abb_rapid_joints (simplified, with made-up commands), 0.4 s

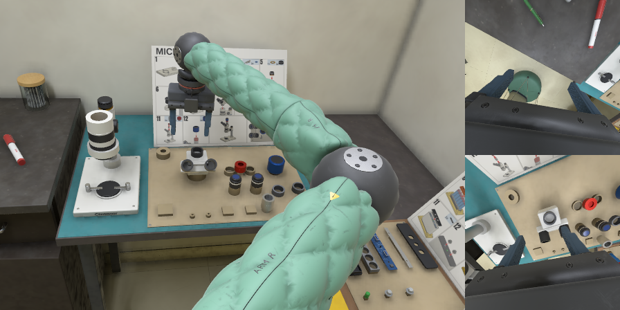R joints 96 39 -94 78 95 -90 31, 933 -267 148, 0 1 -100, 14 -99 -1, 74. L joints 90 53 -72 117 -82 106 -86, 671 238 255, 0 0 -100, 50 -87 0, 110. Torso joints 564. Camera 117 -381 680, 81 0 -59, 7 -99 10
T_ROB_R: MoveAbsJ [96.2,39.0,-94.0,78.3,94.8,-90.2,31.2], v10, fine, tool0;
T_ROB_R: g_MoveTo 73.7;
T_ROB_L: MoveAbsJ [90.4,53.3,-71.9,116.9,-81.8,105.9,-85.5], v10, fine, tool0;
T_ROB_L: g_MoveTo 110.0;
Set_torso [563.5];

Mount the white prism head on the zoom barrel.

T_ROB_R: MoveAbsJ [93.8,39.1,-94.8,76.0,92.9,-87.8,23.3], v150, fine, tool0;
